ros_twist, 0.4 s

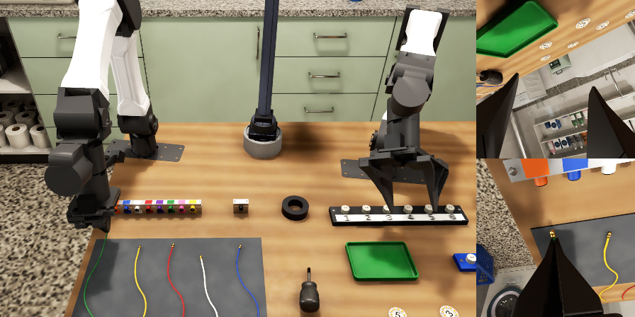R 354 -278 36, 26 5 -96, -19 98 0, 1. L 288 299 110, 80 1 -60, 36 79 50, 75. Camera 861 50 654, -77 -10 -63, -13 99 0

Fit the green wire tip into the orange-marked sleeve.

right_twist: {linear: {x: -0.065, y: -0.009, z: -0.010}, angular: {x: 0.02, y: -0.02, z: -0.10}}
right_gripper: {position: 0.000}
left_twist: {linear: {x: 0.000, y: 0.000, z: 0.000}, angular: {x: 0.00, y: 0.00, z: 0.00}}
left_gripper: {position: 0.075}
